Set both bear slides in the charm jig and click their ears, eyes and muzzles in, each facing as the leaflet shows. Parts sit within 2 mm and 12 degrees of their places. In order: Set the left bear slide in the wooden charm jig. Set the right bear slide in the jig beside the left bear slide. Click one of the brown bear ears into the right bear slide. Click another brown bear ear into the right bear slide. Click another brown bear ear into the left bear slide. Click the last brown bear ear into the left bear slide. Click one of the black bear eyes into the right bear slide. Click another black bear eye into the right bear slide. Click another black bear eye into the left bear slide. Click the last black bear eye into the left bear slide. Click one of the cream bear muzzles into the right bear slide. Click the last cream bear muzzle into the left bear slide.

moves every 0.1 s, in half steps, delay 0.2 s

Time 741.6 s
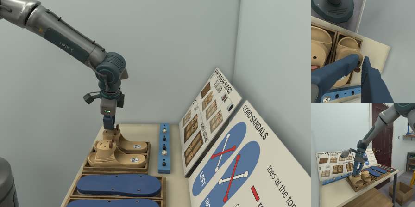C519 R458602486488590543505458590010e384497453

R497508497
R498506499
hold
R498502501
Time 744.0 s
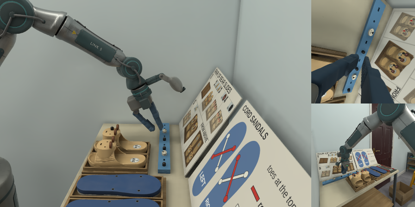C519 R507613495542591500591458498013e400508469

hold
hold
R498496501500500500500
hold
hold
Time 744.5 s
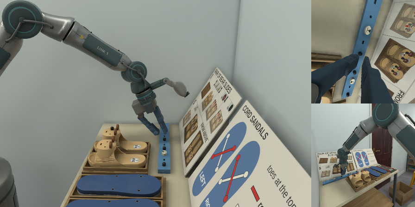C519 R508615495543590498590457497013e401510470

R506508508
R512516516
R514526518
R509526513
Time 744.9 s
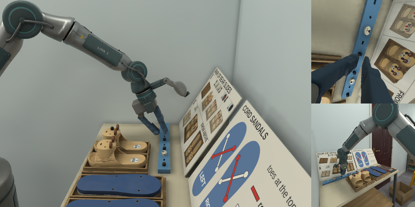C519 R509616496543590498590457496013e403511471

R502524507
R499522502
R498516501
R498510499
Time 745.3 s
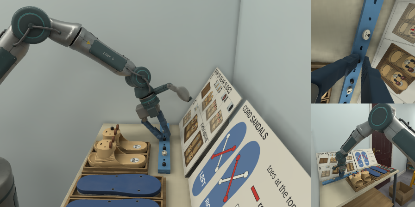C519 R511622499542591498590458497013e406514473

hold
hold
R500502500500500500495
hold
hold
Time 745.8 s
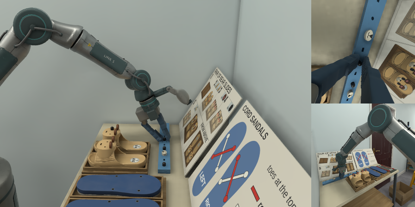C519 R511623499542591498590458496012e407515473

hold
hold
hold
hold
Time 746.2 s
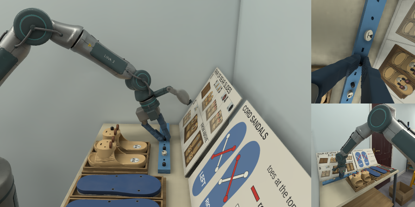C519 R511623499543590498590457496009e407515473

hold
R498496499
R498490499
R498484499
R498480499
R496470501
R496454501500498500500
R488428497501490498500
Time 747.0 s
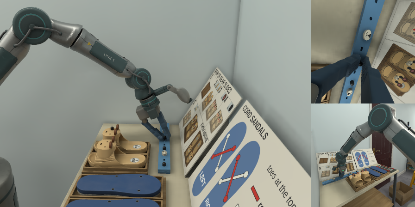C519 R512621499542591498590458497009e406514473

R477410492501480498500
R455404482501460498500
R435416472501440498500
R426438467501428496500
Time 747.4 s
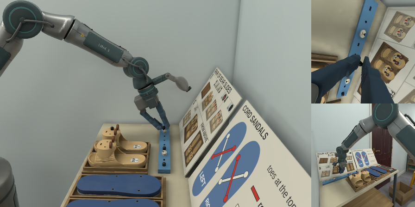C519 R508606498543590503590457506009e396505468

R424460467502426499500
R422476468502424499500
R420484466502422499500
R414488464502418499500
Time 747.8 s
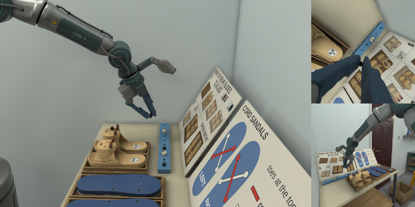C519 R494595491538589524575455548009e382497458

R413494464504414499500
R414498466504416501500
R424504469504426501500
R440510475502444501500
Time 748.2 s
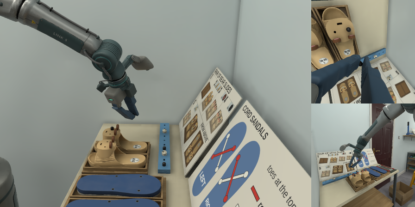C519 R476593483520588543535453581009e378495452

R461516485501464502500
R477516492499482504500
hold
R494500498499498502500
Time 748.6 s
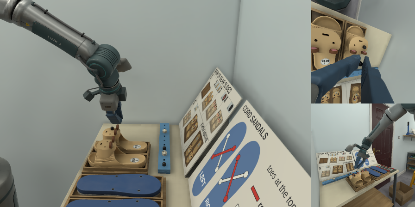C519 R466595479503588548505452588009e379495450

hold
hold
R485502502500502500500
R472506503500504500500
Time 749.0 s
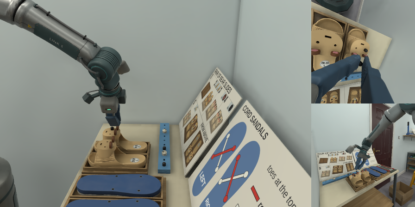C519 R465596478502588548504452588009e380495450

R466512503501504498500
R468520502500504500500
R479528500500504500500
R490530499
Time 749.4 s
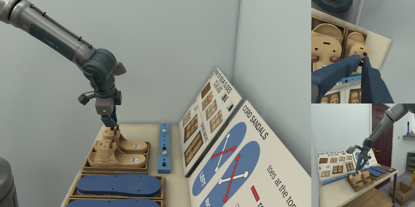C519 R461598479503588548505452588009e376494450

R496524499
R498516501
R498510501
R498510501
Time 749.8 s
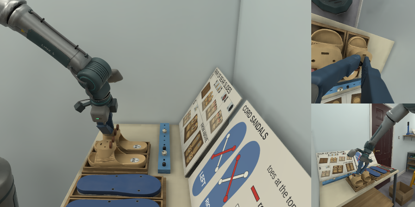C519 R459604478504588548507452587009e377494450

R498508499
R496508499
hold
hold
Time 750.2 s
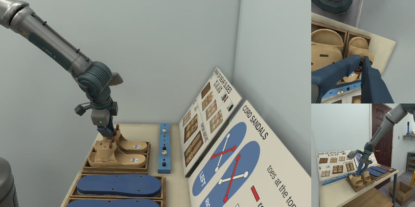C519 R459607478504588548507452587009e379495450

R499500504500498500500
R498498506500494500504
hold
R498496501
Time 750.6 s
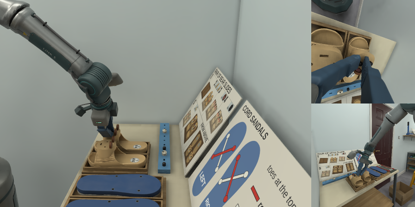C519 R459607479503588548506452587009e379495450

R498484501
R498474499
R502460501500506500497
R511456499500516500500
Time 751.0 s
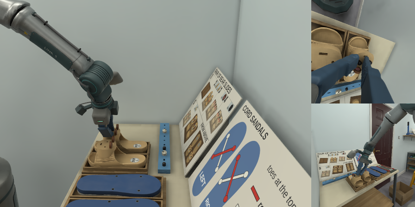C519 R459604479503588548504452588013e378495450

R534462499498538499500
R556476499498560501500
R575494498498580501503
R584508496498590501500
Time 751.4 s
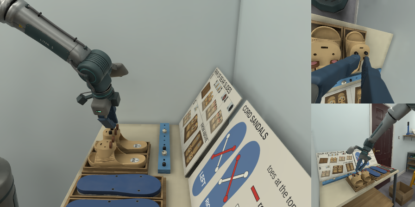C519 R466597479514588545527453584010e374493450

R580516495496588501500
R575520498496584501500
R573522497498578501500
R573526497498574499500
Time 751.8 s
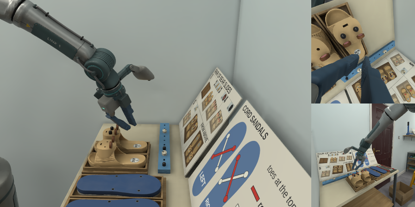C519 R483600478535590527572456554013e378495454

R573530497498570499500
R573538499498564499500
R571546497498556501500
R555544496498538499500
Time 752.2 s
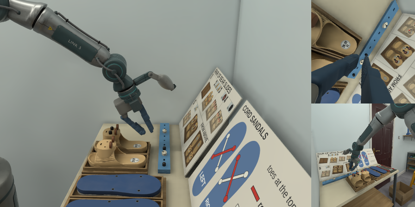C519 R499607478542590507589457512013e390501459

R534532497498520499500
R513514497
R504504499
hold
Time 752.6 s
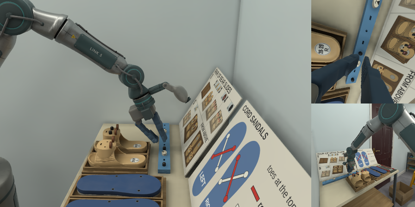C519 R507614477542591499591458496013e400507462

R498498501
hold
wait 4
R503506511
R511516520
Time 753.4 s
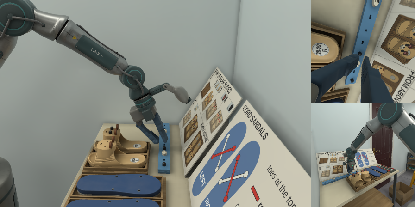C519 R508614477542591498590458496013e400507462

R513526520
R509526513
R503524505
R499520502
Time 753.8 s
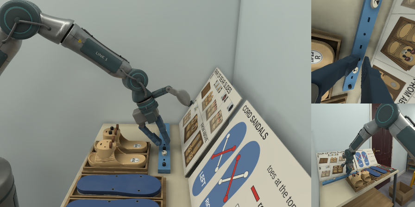C519 R510620481542591498591458496013e404510464

R498516499
R498510499
hold
hold
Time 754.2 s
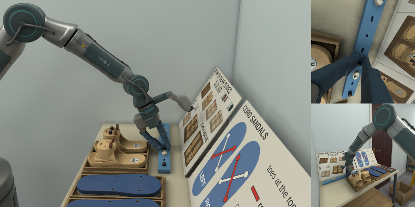C519 R511623481542591498590458496012e405512465

R498500499498500499495
hold
R498500499501500498500
hold
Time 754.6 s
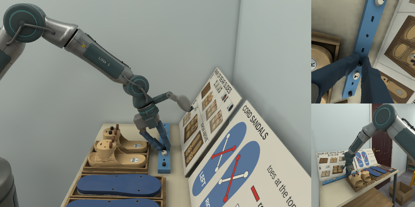C519 R510623481543590498590457497009e406512465

hold
hold
R498494499
R498488499
R498484499
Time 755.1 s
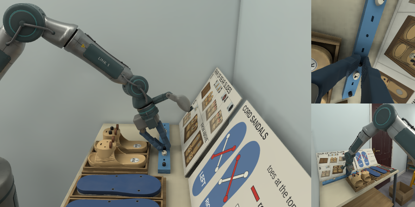C519 R510623481543590498590457496009e405512465

R496480501
R496470501
R496454501
R488430497500492500500
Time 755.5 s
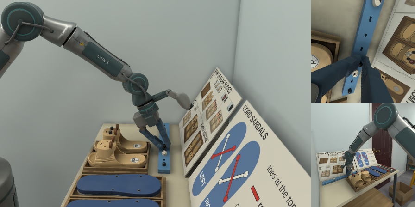C519 R510620481543590498590457496009e404510464

R477410494500480500500
R456404486500458500500
R437414479500438500500
R424438473500428500500
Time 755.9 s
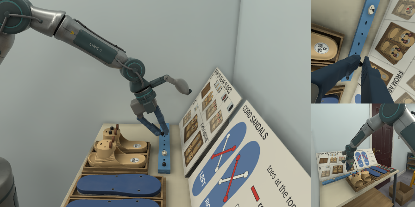C519 R506603479543590504590457510009e394503460

R421460472502424501500
R418476473502418501500
R415484470502414501500
R409490469500412500500
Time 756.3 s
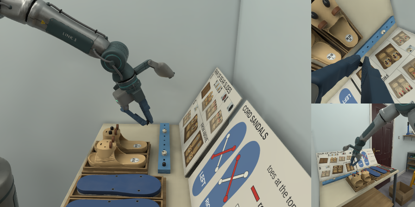C519 R492594474536590523576457549009e383497454

R409494469500412500500
R416500473499418502500
R428508476501430502500
R447514483501450502500
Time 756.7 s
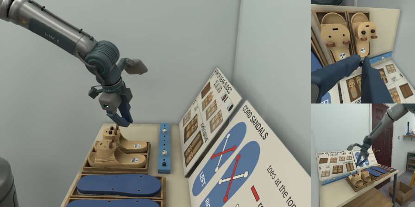C519 R473593467515590540527457586009e377494448

R466516489499470504500
R481514495499484504500
hold
hold
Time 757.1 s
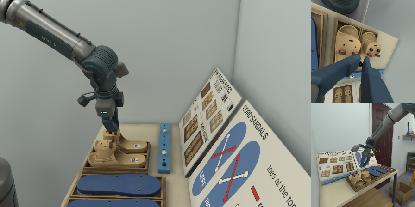C519 R465596464503590543504457590009e379495446

hold
R483502502500502500500
R470506502500504500500
R465514501
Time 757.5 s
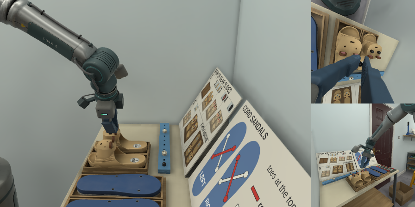C519 R464597464502590543504457590009e378495446

R469524500498504499500
R481532501
R491530502
R498524499
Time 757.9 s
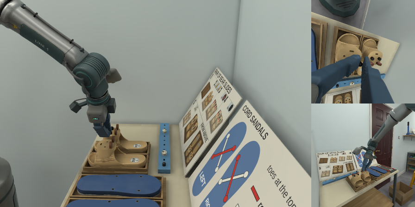C519 R458601464503591542506458590009e375494447

R498514499
R496508499
R496506501
R498504501
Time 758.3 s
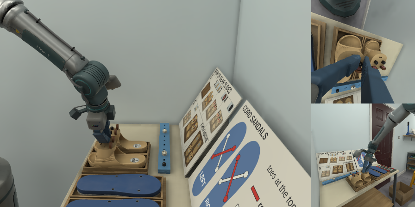C519 R458606464503591542506458590009e377495446

hold
hold
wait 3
R497496503500500500504
hold
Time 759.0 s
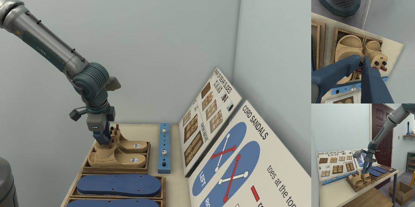C519 R458606464503591542506458590009e378495446

R497494503
R496486501
R496476499500500500497
R498476493
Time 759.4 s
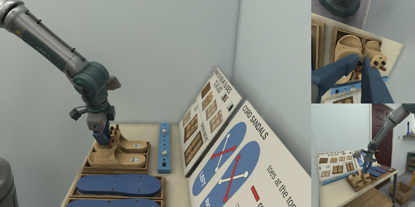C519 R458606464503591542506458590013e378495446

R499484487
R499494487
R498502491
R497506497
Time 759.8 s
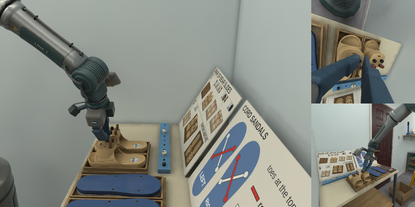C519 R458602462503591542506458590010e376494446

R498508499
hold
hold
hold
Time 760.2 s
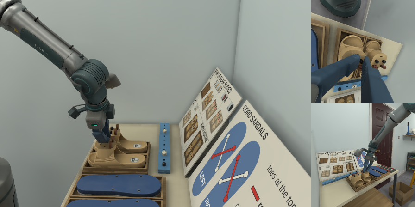C519 R458604462503591542506458590010e377494446

R498488501
R500474500500502500500
R509464498501512498500
R524462494501528498503
R547474488500552500500
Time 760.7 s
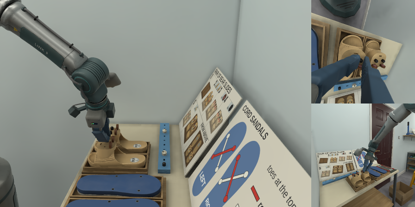C519 R459601462503591542508458590010e375494446

R565490483500572500500
R576506481500582500500
R580514480500588500500
R584520480500590500500
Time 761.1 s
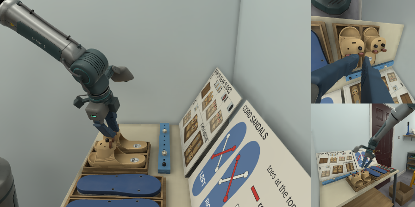C519 R470597459520591538543457580013e374494446

R585524478499588498500
R582530479499584498500
R581534479499578498500
R576538481499568498500
